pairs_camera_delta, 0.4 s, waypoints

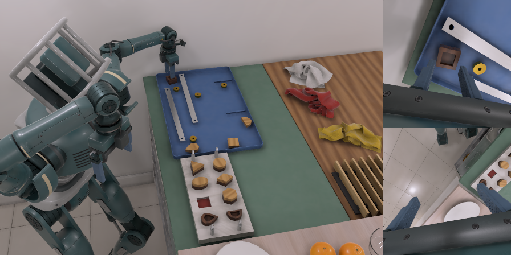R -199 88 1074, 0 73 68, 47 -60 65, 110. L -106 -268 2024, 0 75 67, 46 59 -66, 45. Base. Camera 1239, 0 -73 -68

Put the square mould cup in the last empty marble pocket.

R: position x=+0 y=+1 z=+1 | L: position x=+2 y=+6 z=+8 rotation rx=+0.5 ry=+0.1 rz=+0.0 | base forward=+0 left=+0 turn_left=+0.0
